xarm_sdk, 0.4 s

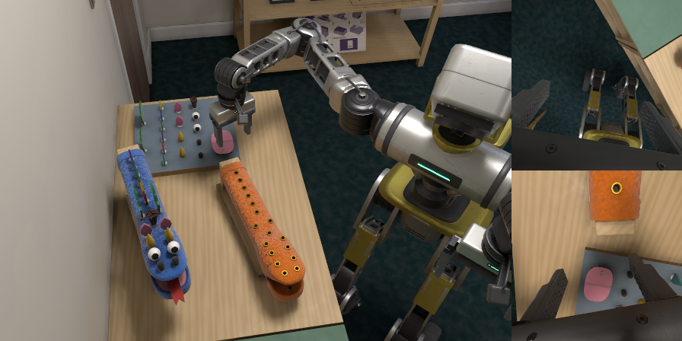R 196 -498 166, 0 0 -100, 95 -30 0, 76. L 363 177 369, 0 0 -100, 0 -100 0, 110. Base. Camera 887 134 1107, -51 -41 -76, -63 78 1
right.set_servo_cartesian([196.5, -498.4, 165.8, -179.7, -0.2, 72.3])
right.set_gripper_position(587)
left.set_servo_cartesian([363.3, 177.1, 369.4, 179.9, 0.0, 0.1])
left.set_gripper_position(850)
base.move(0.0, 0.0, 0.0)

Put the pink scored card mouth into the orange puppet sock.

right.set_servo_cartesian([166.7, -557.6, 120.8, -179.9, -0.2, 55.2])
left.set_servo_cartesian([363.2, 176.8, 369.4, 179.9, 0.0, 0.1])
